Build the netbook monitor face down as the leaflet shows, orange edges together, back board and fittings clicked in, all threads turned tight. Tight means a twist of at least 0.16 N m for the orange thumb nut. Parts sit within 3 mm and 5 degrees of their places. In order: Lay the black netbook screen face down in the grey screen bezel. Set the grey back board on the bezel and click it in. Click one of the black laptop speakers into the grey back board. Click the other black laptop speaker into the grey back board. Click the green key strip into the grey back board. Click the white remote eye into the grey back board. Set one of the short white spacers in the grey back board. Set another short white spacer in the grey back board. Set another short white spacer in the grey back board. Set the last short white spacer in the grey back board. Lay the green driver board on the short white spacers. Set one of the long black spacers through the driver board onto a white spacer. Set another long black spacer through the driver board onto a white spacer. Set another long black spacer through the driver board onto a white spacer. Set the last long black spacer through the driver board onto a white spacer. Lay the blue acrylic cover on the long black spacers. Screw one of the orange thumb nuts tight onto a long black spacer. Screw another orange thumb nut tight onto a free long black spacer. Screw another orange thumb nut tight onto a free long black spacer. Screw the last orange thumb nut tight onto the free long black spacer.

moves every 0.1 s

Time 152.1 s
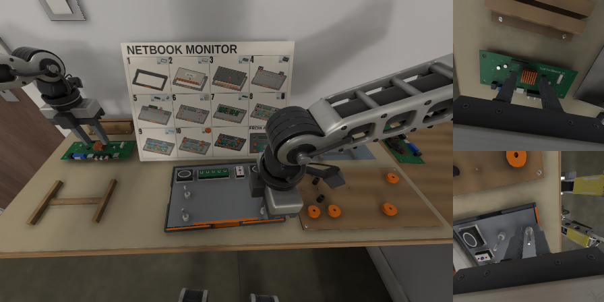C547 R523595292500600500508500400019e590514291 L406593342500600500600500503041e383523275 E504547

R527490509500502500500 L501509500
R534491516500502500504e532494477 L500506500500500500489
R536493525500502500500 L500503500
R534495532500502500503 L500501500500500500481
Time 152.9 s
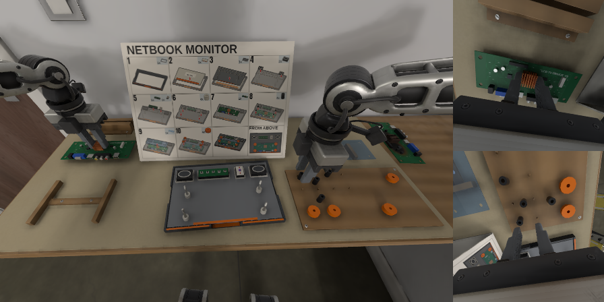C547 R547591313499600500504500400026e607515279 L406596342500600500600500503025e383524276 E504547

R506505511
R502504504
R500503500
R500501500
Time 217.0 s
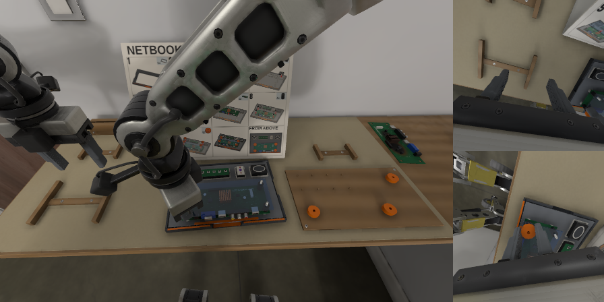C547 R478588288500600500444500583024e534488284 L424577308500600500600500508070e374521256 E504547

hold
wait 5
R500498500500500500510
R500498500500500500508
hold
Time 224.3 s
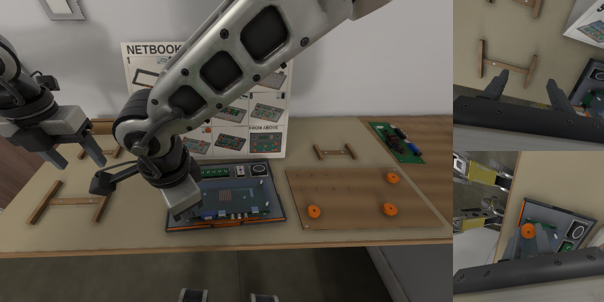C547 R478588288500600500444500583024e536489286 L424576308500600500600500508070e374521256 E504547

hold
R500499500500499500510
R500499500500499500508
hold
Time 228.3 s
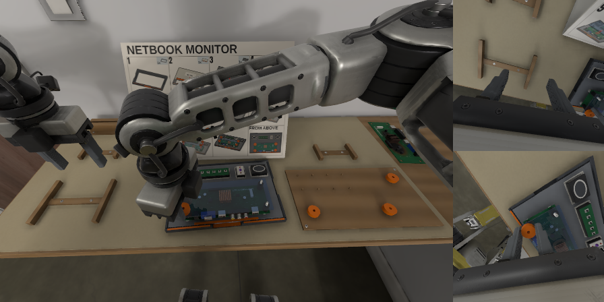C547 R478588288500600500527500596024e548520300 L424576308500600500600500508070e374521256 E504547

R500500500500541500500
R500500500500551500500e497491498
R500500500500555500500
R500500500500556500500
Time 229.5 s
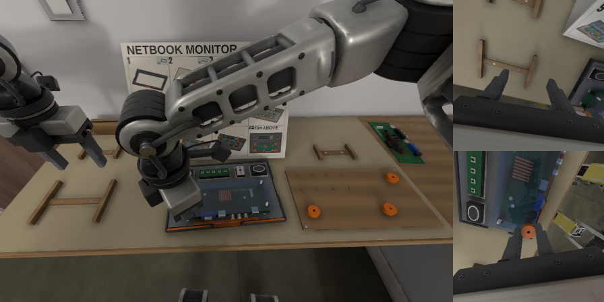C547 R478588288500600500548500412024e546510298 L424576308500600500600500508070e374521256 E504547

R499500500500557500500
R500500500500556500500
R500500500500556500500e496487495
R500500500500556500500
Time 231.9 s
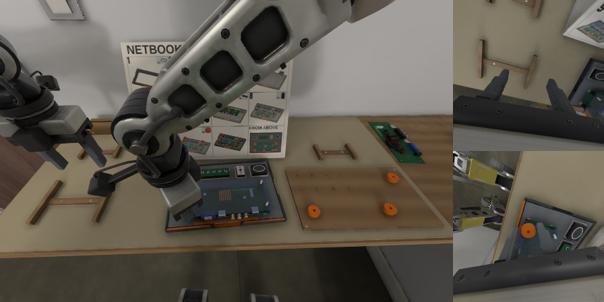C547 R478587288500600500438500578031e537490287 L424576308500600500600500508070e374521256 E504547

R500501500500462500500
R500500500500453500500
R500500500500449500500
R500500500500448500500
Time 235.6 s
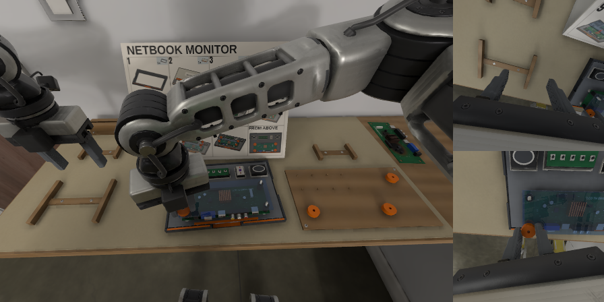C547 R478588289500600500596500528024e548517300 L424576308500600500600500508070e374521256 E504547

R500506500500546500500
R500506500500550500500
R500506500500550500500
R500506500500550500500
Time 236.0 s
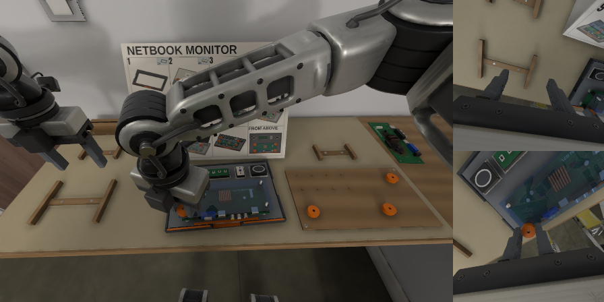C547 R478588289500600500591500459024e547514300 L424577308500600500600500508070e374521256 E504547

R500506500500551500500
R500506500500551500500
R500506500500550500500e496492497
R500506500500550500500
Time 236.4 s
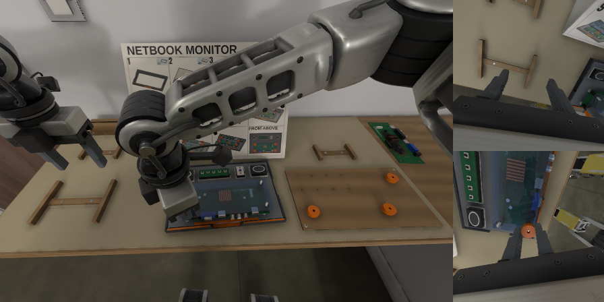C547 R478588288500600500539500408024e546511299 L424577308500600500600500508070e374521256 E504547

R500506500500551500500
R500506500500551500500
R500506500500551500500
R500506500500550500500
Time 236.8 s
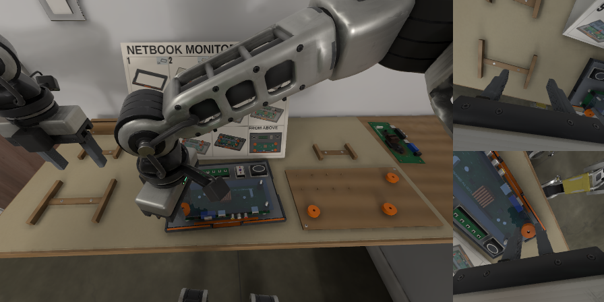C547 R478588288500600500466500406024e545507297 L424576308500600500600500508070e374521256 E504547

R500506500500549500500
R500506500500542500500
R500505501500532500500
R500505501500518500500e496496498
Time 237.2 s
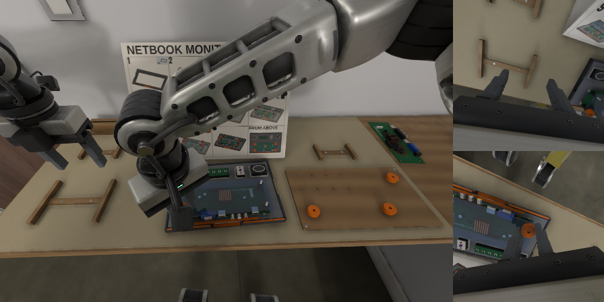C547 R478588288500600500419500442024e544504296 L424576308500600500600500508070e374521256 E504547

R500505501500507500500e497498499
Re498500500
hold
R500505501500502500500
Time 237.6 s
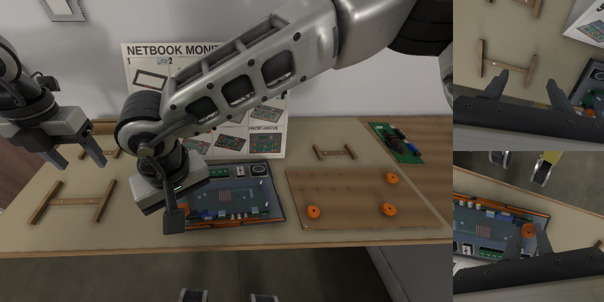C547 R478588288500600500415500447024e543503295 L424577308500600500600500508070e374521256 E504547

R500505501500509500500
R500505501500517500500
R500505501500526500500
R500505501500531500500
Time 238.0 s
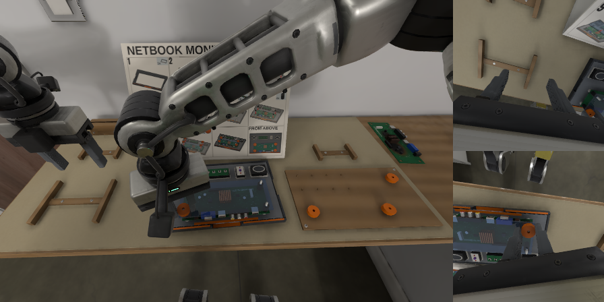C547 R478588288500600500405500467024e543502295 L424577308500600500600500508070e374521256 E504547

R500505501500529500500
R500505501500523500500
R500505501500514500500
hold
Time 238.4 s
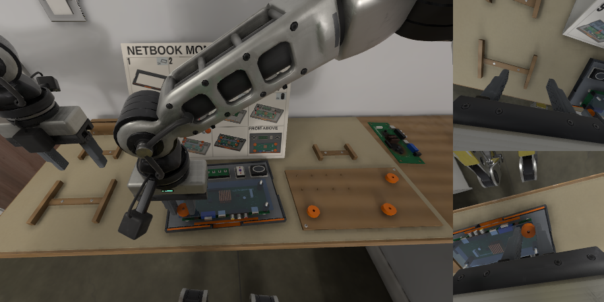C547 R478588288500600500400500498024e542500294 L424577308500600500600500508070e374521256 E504547

hold
R500503501
R500500501500501500510
R500500501500501500508
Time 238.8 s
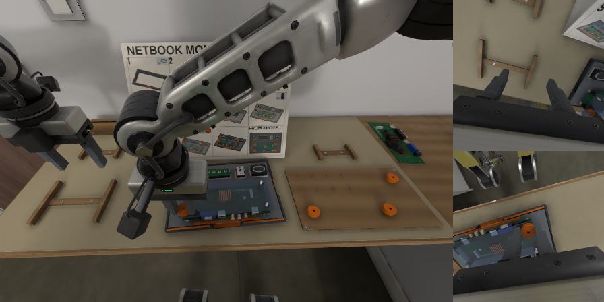C547 R478588288500600500400500499034e542499293 L424577308500600500600500508070e374521256 E504547

hold
hold
R500500499
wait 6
R500501500
hold
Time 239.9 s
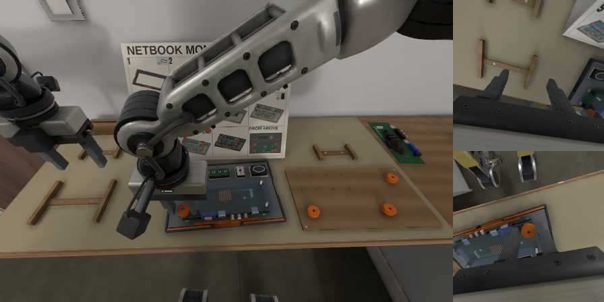C547 R478588288500600500400500500032e542499293 L424577308500600500600500508070e374521256 E504547

hold
hold
R500496500
R502492501
R508488502500498500500
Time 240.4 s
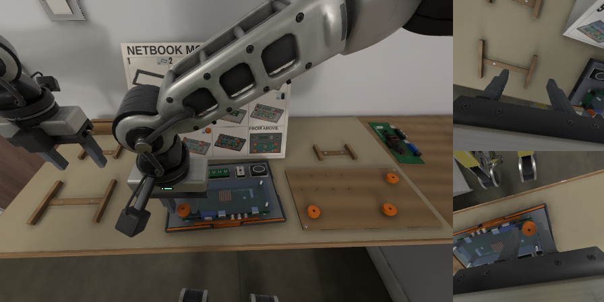C547 R479586289500600500400500500032e543499293 L424577308500600500600500508070e374521256 E504547

R517486504500496500500
R531489506500492500500
R544494509500490500500
R551498511500488500500
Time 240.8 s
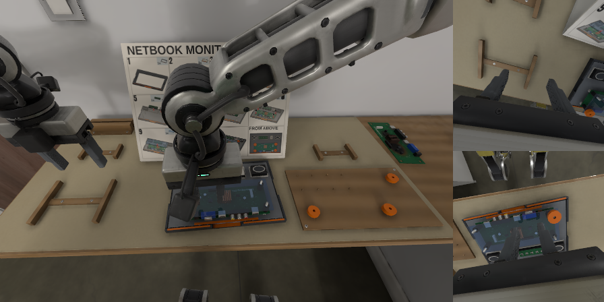C547 R494582292500600500401500487032e556496293 L424577308500600500600500508070e374521256 E504547

R553500511500487500500
R554501510500487499500
R555501511500487499503
R554500512500487500500e552503480
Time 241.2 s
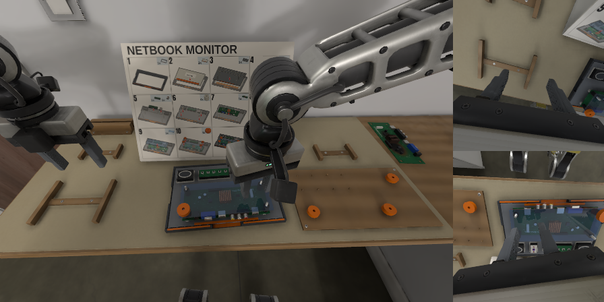C547 R518582296500600500405500468035e580497289 L424577308500600500600500508070e374521256 E504547

R554500511500487500500e550506476
R554500511500487499500e549510474
R554500511500487499500e545512472
R554500511500487499500e542513469
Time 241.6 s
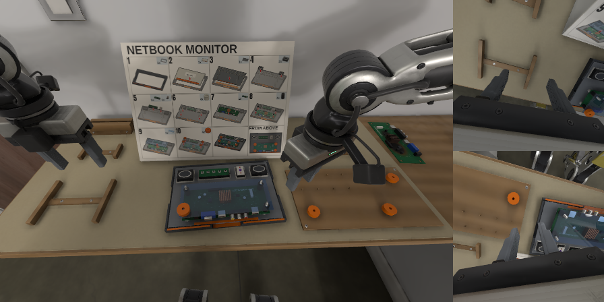C547 R541582301500600500413500450035e602501277 L424576308500600500600500508070e374521256 E504547

R554500511500486499503e538514467
R554500512500486500500
R554500512500487500500e532524466
R555500511500487499500e527525468
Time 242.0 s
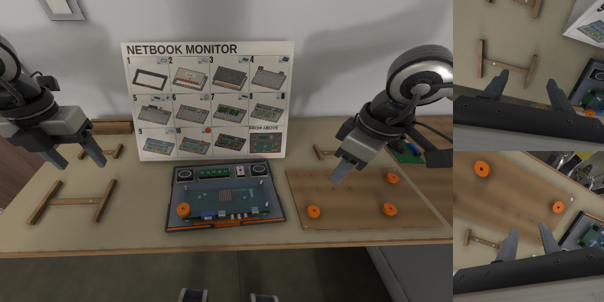C547 R565582306499600500425499434038e617509262 L424576308500600500600500508070e374521256 E504547

R555500511500487499500e520520471
R554500512500487499500e515514474
R553500512500486499500e512515477
R553500511500486500500e510516480
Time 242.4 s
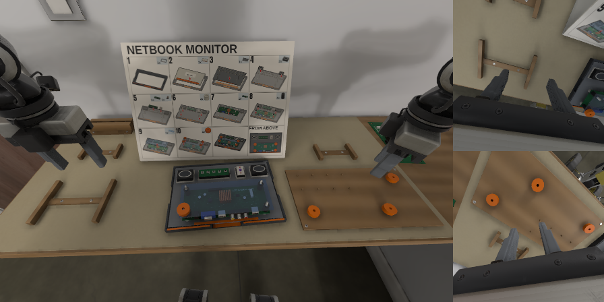C547 R588582311500600500439500421038e625517251 L424576308500600500600500508070e374521256 E504547

R553501511500487500500
R546506510501489499500
R535512507501491499500
R520519504500494499500
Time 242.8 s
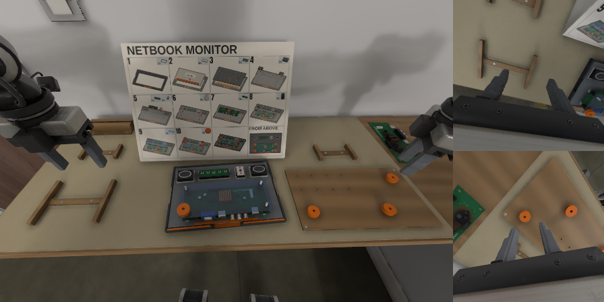C547 R606586314500600500452500413038e627522246 L424577308500600500600500508070e374521256 E504547

R509523503
R503520501
R501513500
R499506500
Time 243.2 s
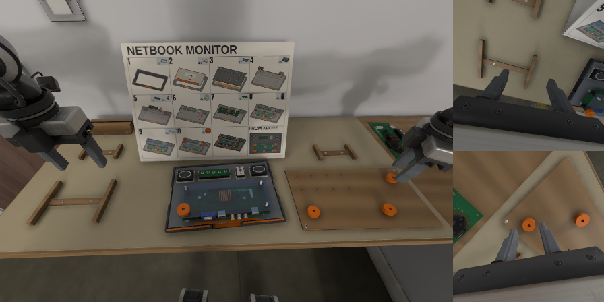C547 R608593315500600500453500412038e627524247 L424577308500600500600500508070e374521256 E504547

R499502500
hold
hold
R500503500
R500507500
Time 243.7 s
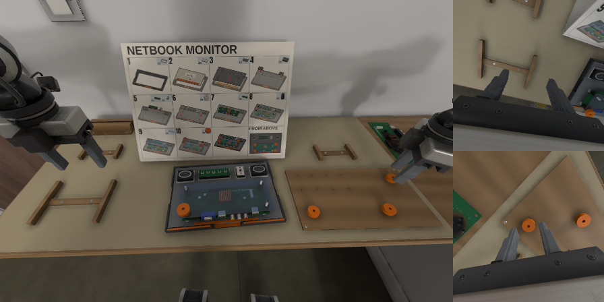C547 R607594315500600500453500412038e627524247 L424577308500600500600500508070e374521256 E504547

R500510500
R500511500
R500509500
R500507500
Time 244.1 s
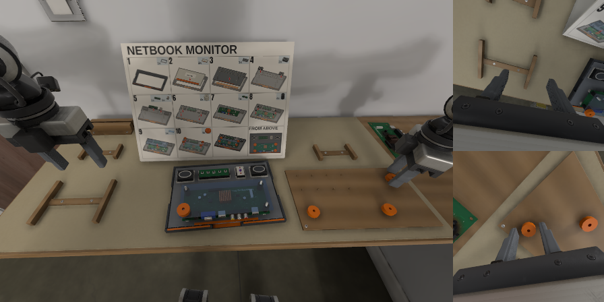C547 R607598315500600500453500412038e627525248 L424577308500600500600500508070e374521256 E504547

hold
hold
R500500500500500500481
hold
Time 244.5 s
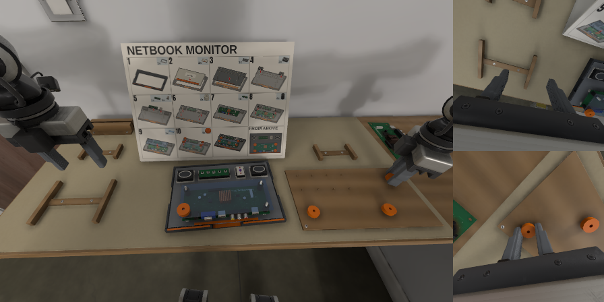C547 R607599315500600500453500412024e627525248 L424577308500600500600500508070e374521256 E504547

hold
hold
R500500500500500500490
R500500500500500500490
R500500500500500500490
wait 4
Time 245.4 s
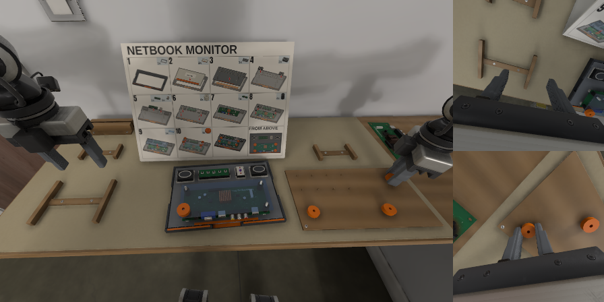C547 R607599315500600500453500412024e627525248 L424577308500600500600500508070e374521256 E504547

R500496500
R499492500500499500500
R494487500500496500500
R487484499500492500500
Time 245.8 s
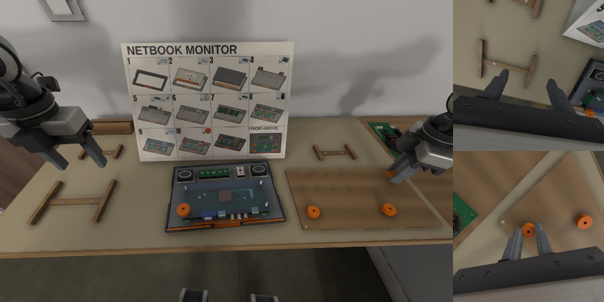C547 R606595315500600500456500410024e627524247 L424577308500600500600500508070e374521256 E504547

R475485498500484500500
R463489496500476500500
R454492495500470500500
R450494495499467501500
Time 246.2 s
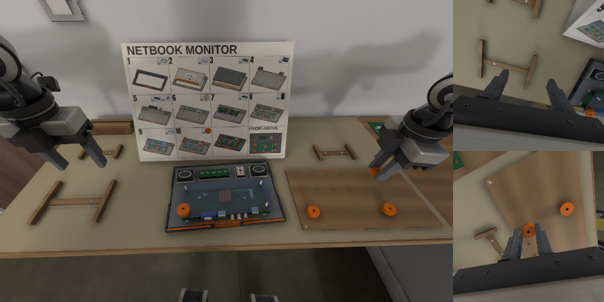C547 R589590313501600500493500400024e626522251 L424577308500600500600500508070e374521256 E504547

R448495495499466501500e489489524
R448496495500466500500e486487527
R448495495500467500500
R448495494500467501500
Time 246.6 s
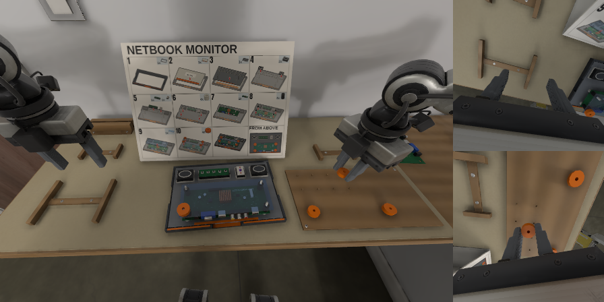C547 R566588311501600500542500409024e620518262 L424576308500600500600500508070e374521256 E504547

R448495494500466501500
R448495495500466500500
R448495495500466500500e468489534
R448495495500466501500
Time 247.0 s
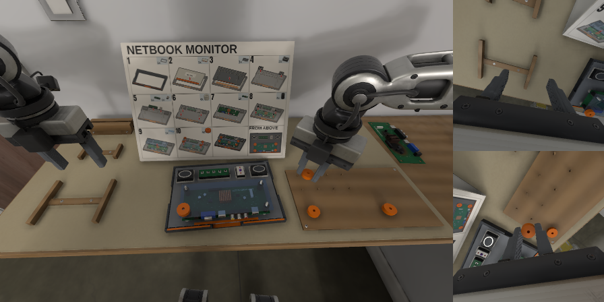C547 R544586308501600500582500442024e609514277 L424576308500600500600500508070e374521256 E504547

R448495495500467501500
R448495495500467500500
R448495495500466500500
R448495495500466501500e455498524
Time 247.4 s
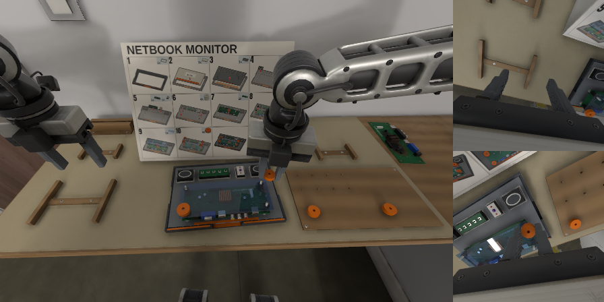C547 R521584306501600500599499490024e592512290 L424576308500600500600500508070e374521256 E504547

R448495495500466501500e455497520
R448495495500466500500
R448495495500466500500
R448495495500467501500
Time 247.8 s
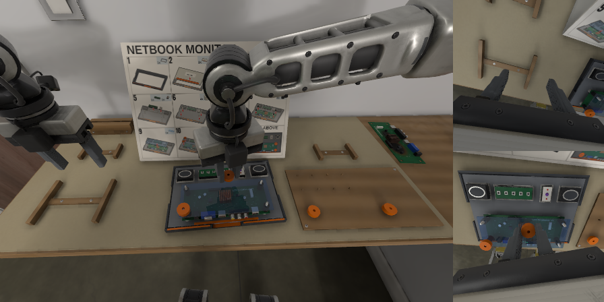C547 R498581304501600500592500540024e571512297 L424576308500600500600500508070e374521256 E504547

R449495495500467501500
R452497495500469500500
R462501496500475500500
R473504497500482501500
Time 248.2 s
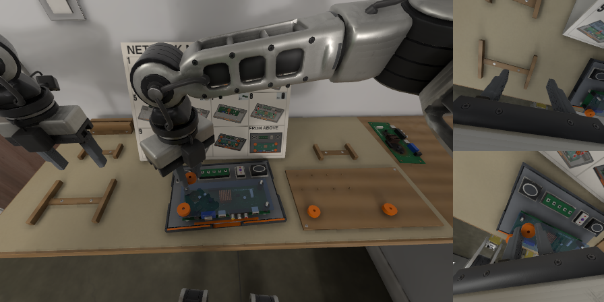C547 R480581302500600500568500574024e552515300 L424576308500600500600500508070e374521256 E504547

R486506499500490501500
R495506500
R499504501501499500500
R500501500
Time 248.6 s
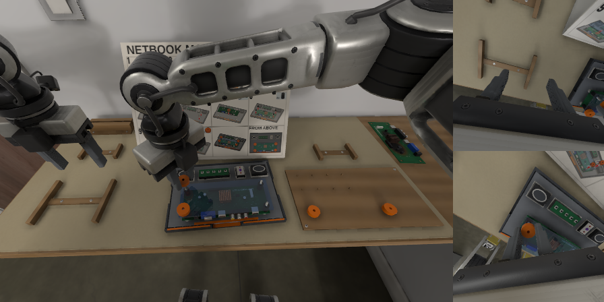C547 R477583302500600500563500578024e548517300 L424576308500600500600500508070e374521256 E504547

hold
hold
R501502500
R501505500
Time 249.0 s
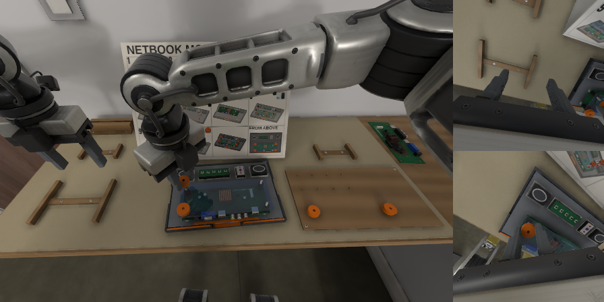C547 R477583302500600500563500578024e549517300 L424576308500600500600500508070e374521256 E504547

R500507500
R500508500
R500508500
R500507500
